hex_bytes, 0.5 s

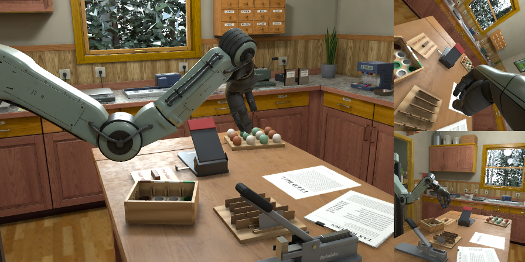R 131 285 1043, 30 95 4, -11 0 99, 8, tips 19 43 149, 31 69 150, 8 70 150, -13 49 80. Base. Camera 574, -1 27 96, 100 2 0

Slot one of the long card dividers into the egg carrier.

7FD7F280A800800800EE78008008008008008008008008008008008009B180A88D
